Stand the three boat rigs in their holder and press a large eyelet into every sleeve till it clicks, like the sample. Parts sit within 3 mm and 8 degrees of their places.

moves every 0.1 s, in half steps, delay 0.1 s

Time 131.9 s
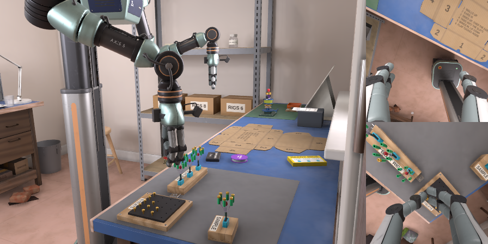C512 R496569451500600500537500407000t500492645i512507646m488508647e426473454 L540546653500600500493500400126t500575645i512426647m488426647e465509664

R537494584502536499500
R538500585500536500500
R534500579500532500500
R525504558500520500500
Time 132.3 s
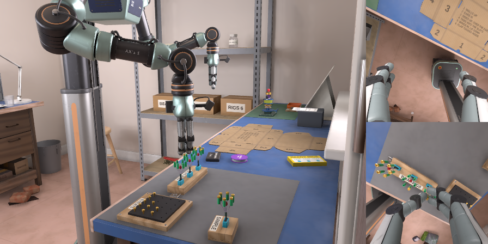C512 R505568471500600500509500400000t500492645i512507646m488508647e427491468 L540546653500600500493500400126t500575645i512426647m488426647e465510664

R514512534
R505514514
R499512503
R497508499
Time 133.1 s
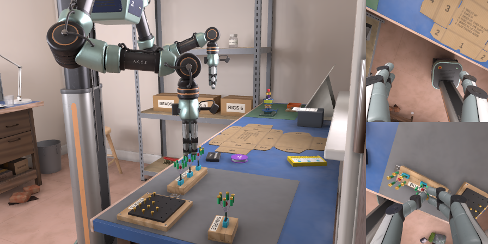C512 R507572475500600500506500400000t500492645i512507646m488508647e429498475 L540546653500600500493500400126t500575645i512426647m488426647e465509664

hold
hold
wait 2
Rt500501500m500499500
Rt500501500m500499500
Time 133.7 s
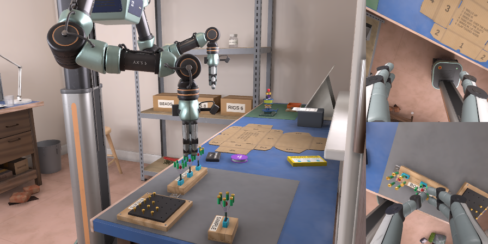C512 R507572475500600500506500400000t500492645i512507646m488509647e429498475 L540546653500600500493500400126t500575645i512426647m488426647e465509664

Rt500498500i500502500m500501500
Rt500497500i500503500m500503500
hold
hold
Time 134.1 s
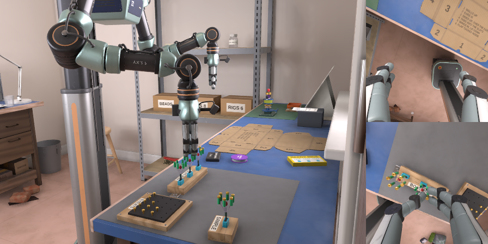C512 R507572475500600500506500400004t500489645i512509646m488511647e429498475 L540546653500600500493500400126t500575645i512426647m488426647e465509664

Rt500499500
Rt500499500i500502501
R500496500t500499500
R500490500t500499500
R489484483500494500500
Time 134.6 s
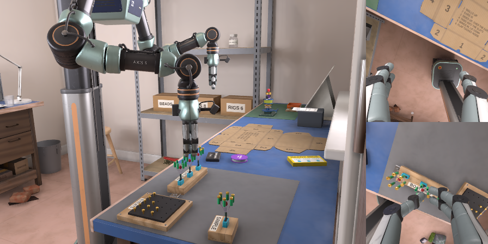C512 R507572475500600500506500400007t500488645i512511647m488512647e429498475 L540546653500600500493500400126t500575645i512426647m488426647e465509664

R468478452500482500500
R452480426500472500500
R446488413500466500500
R445502412500464500500
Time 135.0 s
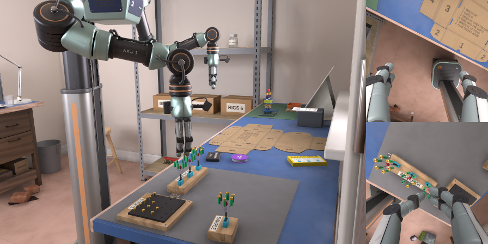C512 R499568462500600500523500403008t500487645i512511647m488512647e425481459 L540546653500600500493500400126t500575645i512426647m488426647e465509664

R448514412500462500500
R453530420500462500500
R458548427500462500500
R463562438500466500500
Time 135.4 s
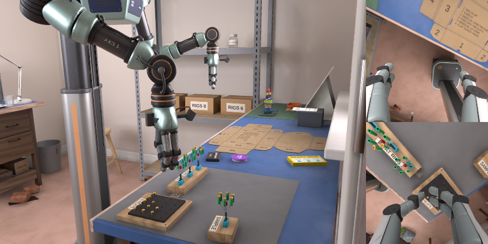C512 R490573446500600500546500411008t500487645i512512647m488512647e424470453 L540546653500600500493500400126t500575645i512426647m488426647e465509664

R468568449500470500500
R479552469500480500500
R489526488
R499504498
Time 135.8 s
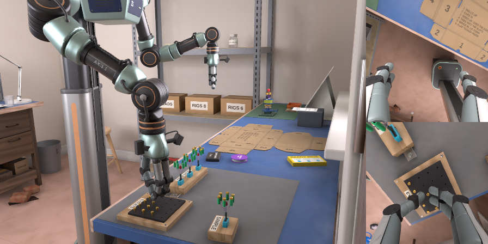C512 R484586436500600501561501421008t500487645i512512647m488512647e424480459 L540546653500600500493500400126t500575645i512426647m488426647e465509664

R498498501497498499500
hold
R498496501
hold
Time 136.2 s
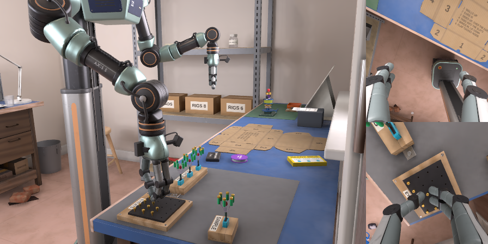C512 R484586436500600500562500421008t500487645i512512647m488512647e424481459 L540546653500600500493500400126t500575645i512426647m488426647e465509664

hold
hold
R498510501
R498522501
R499520503
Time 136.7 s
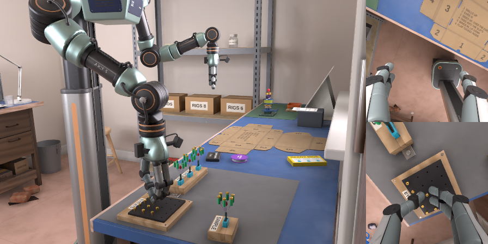C512 R484588436500600500562500421008t500487645i512512647m488512647e425483461 L540546653500600500493500400126t500575645i512426647m488426647e465510664

R498512501
hold
hold
Rt500504500i500496500m500495500
Rt500505500i500495500
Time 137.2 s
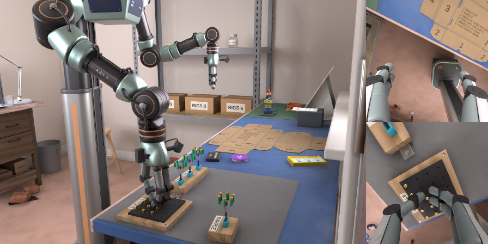C512 R485590436500600500562500421007t500487645i512511647m488512647e426485462 L540546653500600500493500400126t500575645i512426647m488426647e465509664

Ri500495500m500494500
Ri500495500m500498500
Rt500502499i500499499m500498499
R497502502
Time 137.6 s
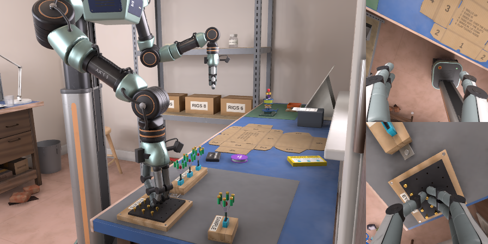C512 R485590436500600500562500421000t500491646i512507647m488508647e426485462 L540546653500600500493500400126t500575645i512426647m488426647e465509664

Rt500503499i500499500m500496499
R498498501i500499500
R498496501
R498494501
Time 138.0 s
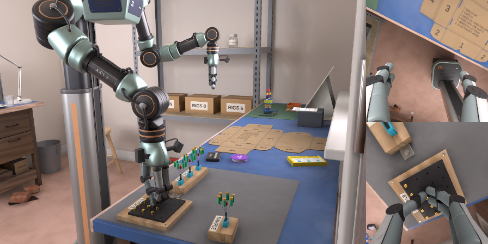C512 R485590436500600500562500421000t500491646i512505646m488508647e426485462 L540546653500600500493500400126t500575645i512426647m488426647e465510664

R498488501
R498478501
R498470501
R498478501
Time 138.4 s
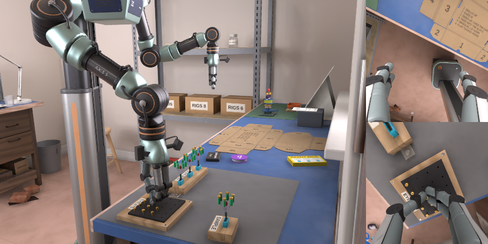C512 R485588436500600500562500421000t500491646i512505646m488508647e425483460 L540546653500600500493500400126t500575645i512426647m488426647e465510664

hold
hold
R498498501
hold
R503480512
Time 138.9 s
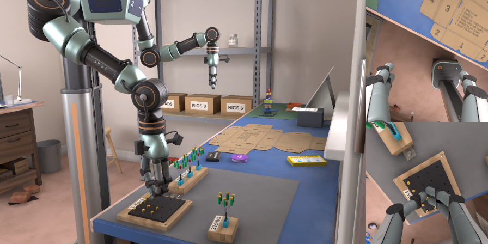C512 R485585436500600500562500421000t500491646i512505646m488508647e424480459 L540546653500600500493500400126t500575645i512426647m488426647e465509664

R515450529500498500500
R525432548500496500500
R530432562502496499500
R537444572502496499500
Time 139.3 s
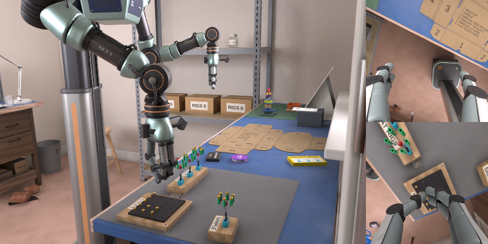C512 R489573445500600500563500423000t500491646i512505646m488508647e424470453 L540546653500600500493500400126t500575645i512426647m488426647e465509664

R543462575500496500500
R551476579500494500500
R553490582500494500500
R555496581500494500500
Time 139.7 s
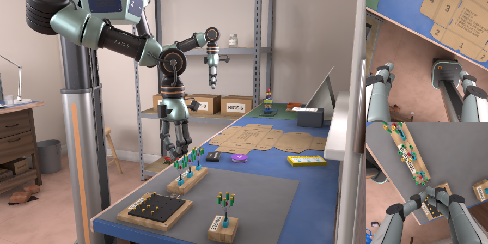C512 R500568461500600500566500425000t500491646i512505646m488508647e425481459 L540546653500600500493500400126t500575645i512426647m488426647e465510664

R556498583
R547502570500496500500
R527510544
R512512521
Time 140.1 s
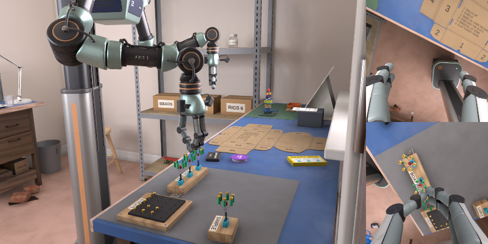C512 R509569475500600500568500427000t500491646i512505646m488508647e431498475 L540546653500600500493500400126t500575645i512426647m488426647e465509664

R502512506
R497510499
R497508499
R498504501
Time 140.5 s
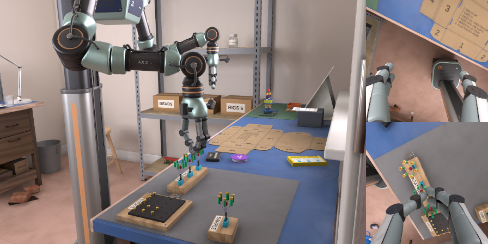C512 R510571476500600500568500427000t500491646i512505646m488508647e432500477 L540546653500600500493500400126t500575645i512426647m488426647e465509664

R498504501
hold
hold
hold
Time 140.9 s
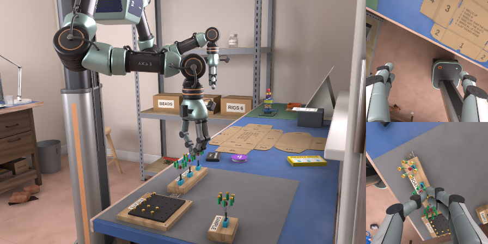C512 R510572476500600500568500427000t500491646i512505646m488508647e432500478 L540546653500600500493500400126t500575645i512426647m488426647e465509664

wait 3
Rt500501500m500498499
R498500501t500500499m500499500
Rt500498500i500502500m500502500
Rt500497500i500503500m500503500
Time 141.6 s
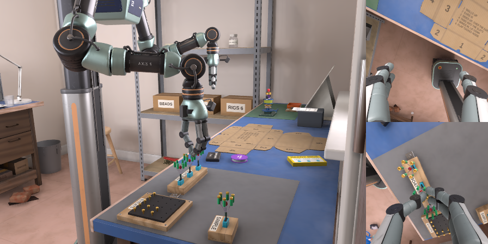C512 R510572476500600500568500427000t500491646i512505646m488508648e432500478 L540546653500600500493500400126t500575645i512426647m488426647e465509664

Rt500496500i500505500m500504500
Rm500504500
Ri500504501
Rm500501499
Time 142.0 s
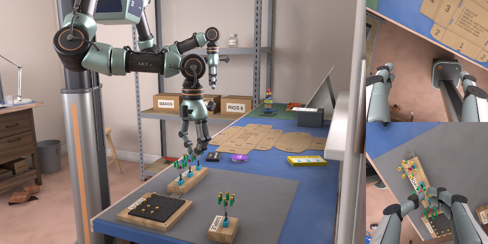C512 R510572476500600500568500427007t500487646i512509646m488512648e432500478 L540546653500600500493500400126t500575645i512426647m488426647e465509664

R497496499
R497490499i500501500m500499499
R490482485
R474478457
R460480433
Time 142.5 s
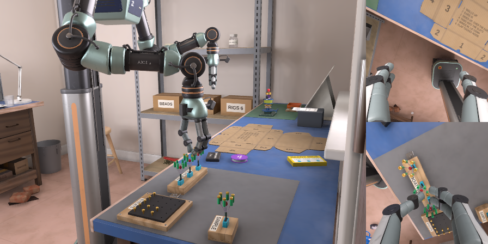C512 R509570474500600500568500427008t500486646i512511647m488512647e430495472 L540546653500600500493500400126t500575645i512426647m488426647e465509664

R451488420
R448496417
R449498414
R454510418
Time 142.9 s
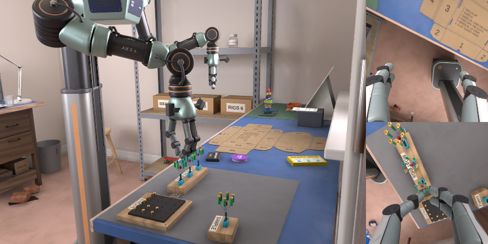C512 R499568457500600500568500427008t500486646i512512647m488512647e426476455 L540546653500600500493500400126t500575645i512426647m488426647e465509664

R463528421
R468544420
R470550424
R472554430
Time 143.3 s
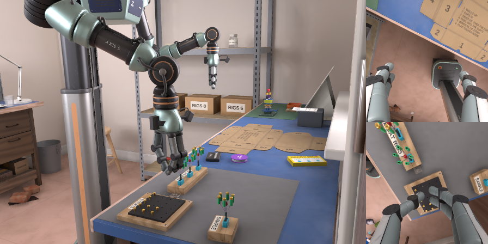C512 R492574442500600500568500427008t500486646i512512647m488512647e426473454 L540546653500600500493500400126t500575645i512426647m488426647e465509664

R479554444
R484544462
R493520486
hold
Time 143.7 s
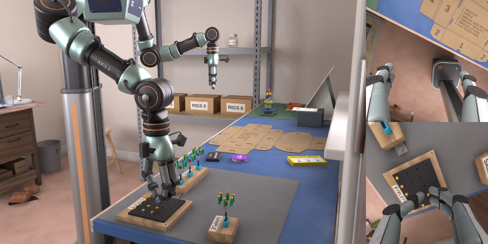C512 R487586429500600501568501427009t500486646i512512647m488512647e429483459 L540546653500600500493500400126t500575645i512426647m488426647e465509664

R499498503
hold
hold
hold
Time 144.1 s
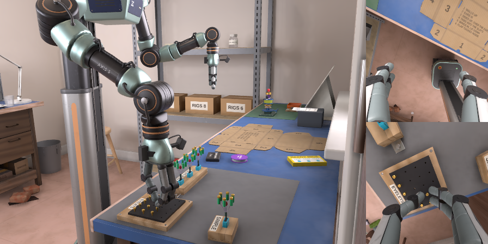C512 R487586429500600500568500427009t500486646i512512647m488512647e429483460 L540546653500600500493500400126t500575645i512426647m488426647e465509664

hold
R498508501
R498520501
R497520502
R499512503
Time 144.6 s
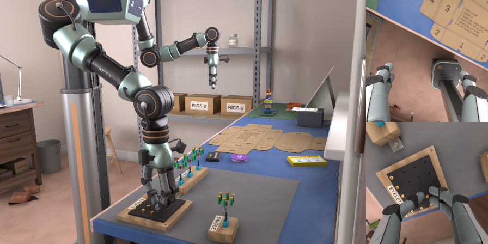C512 R487589429500600500568500427009t500486646i512512647m488512647e431486462 L540546653500600500493500400126t500575645i512426647m488426647e465510664

R498504501
R498500501
Rt500505500i500495500m500495500
hold
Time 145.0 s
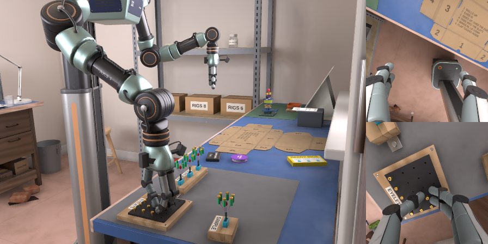C512 R487590429500600500568500427008t500487645i512511647m488512647e431486462 L540546653500600500493500400126t500575645i512426647m488426647e465509664

Rt500505500i500495500m500495500
Rt500505500i500495500m500495500
Rt500502499i500499499m500498499
hold
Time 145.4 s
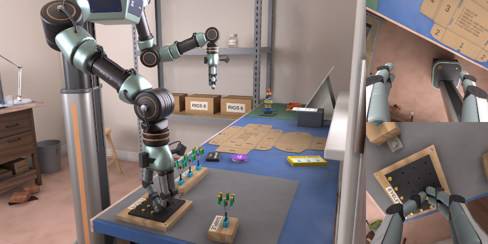C512 R487590429500600500568500427000t500491646i512505647m488508647e431486462 L540546653500600500493500400126t500575645i512426647m488426647e465509664

hold
R498498501
R498494501
R498490501
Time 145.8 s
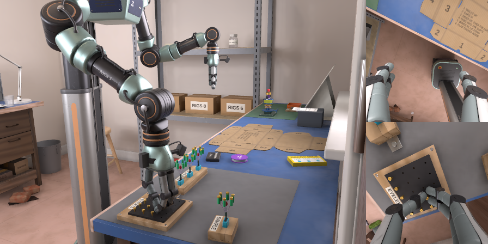C512 R487590429500600500568500427000t500491645i512506646m488509647e431486462 L540546653500600500493500400126t500575645i512426647m488426647e465510664

R498482501
R498472501
R498474501
hold
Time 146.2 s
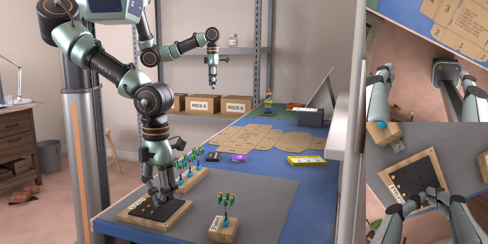C512 R487585429500600500568500427000t500491645i512506646m488509647e429482459 L540546653500600500493500400126t500575645i512426647m488426647e465509664

hold
R498498501
hold
R503480515500498500500
R514450542500492500500
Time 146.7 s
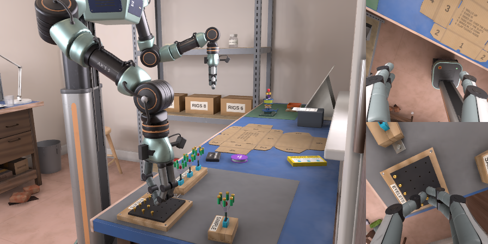C512 R488584430500600500569500427000t500491645i512506646m488509647e428481458 L540546653500600500493500400126t500575645i512426647m488426647e465510664

R523430569500486500500
R527432586500482500500
R532446594500480500500
R540462598502480499500
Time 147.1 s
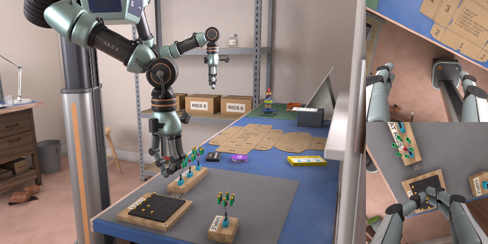C512 R493572444500600499576500435000t500491645i512506646m488509647e426472453 L540546653500600500493500400126t500575645i512426647m488426647e465509664

R546476600503480501500
R550490599501480502500
R554496601500480500500
R555498603500480500500
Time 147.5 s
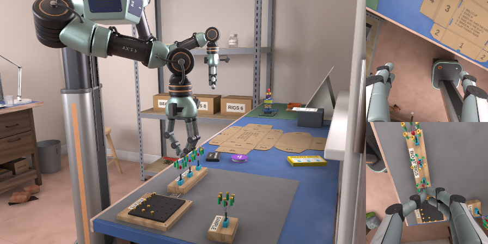C512 R503568465499600500585501447000t500491645i512506646m488509647e426484461 L540546653500600500493500400126t500575645i512426647m488426647e465510664

R545502585500484500500
R526510553
R510514522
R501512504
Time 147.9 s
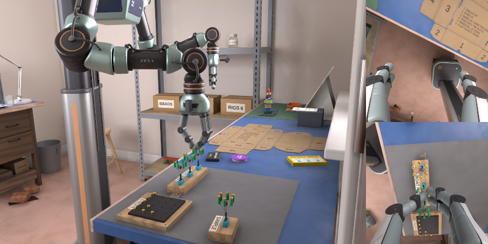C512 R511570480499600500589501455000t500491645i512506646m488509647e432501479 L540546653500600500493500400126t500575645i512426647m488426647e465510664

R497510499
R497508499
R498504501
R498502501
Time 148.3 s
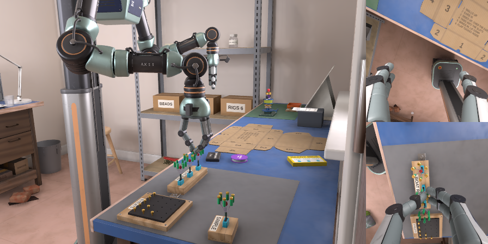C512 R511572480499600500589501455000t500491645i512506646m488509647e433502481 L540546653500600500493500400126t500575645i512426647m488426647e465509664

R498502501
hold
hold
hold
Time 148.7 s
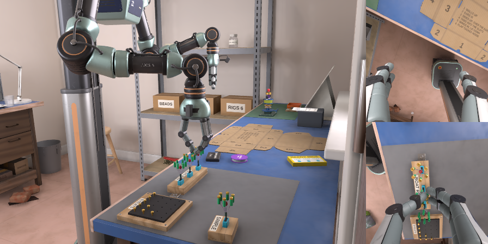C512 R511572480499600500589501455000t500491645i512506646m488509647e433503481 L540546653500600500493500400126t500575645i512426647m488426647e465509664

hold
hold
Rt500501500m500499500
R498500501t500501500m500499500
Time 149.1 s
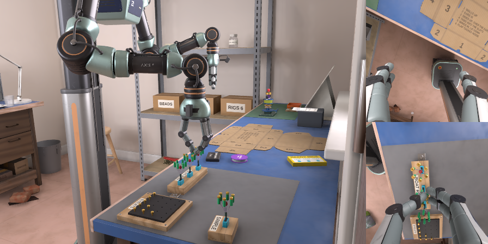C512 R511572480499600500589501455000t500491645i512506646m488509647e433502481 L540546653500600500493500400126t500575645i512426647m488426647e465509664

Rt500498500i500502500m500502500
Rt500497500i500503500m500503500
Ri500503500
Ri500503500
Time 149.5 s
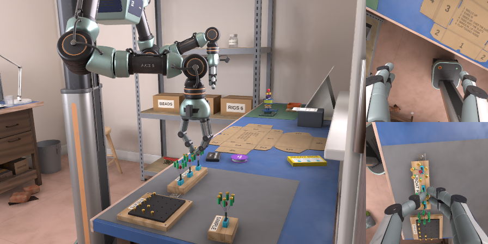C512 R511573480499600500589501455003t500489645i512508646m488511647e433503481 L540546653500600500493500400126t500575645i512426647m488426647e465509664

Rt500499500i500503501
Rt500499500
R497496499
R497490499i500501500
R487482485500502500500i500501500
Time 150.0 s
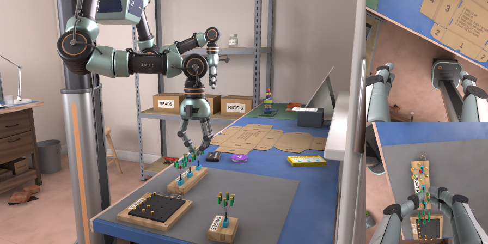C512 R511572480499600500589501455007t500487645i512511646m488512647e433503481 L540546653500600500493500400126t500575645i512426647m488426647e465509664

R470478455500508500500
R453480430500514500500
R444488417502516499500
R441494412502516499500
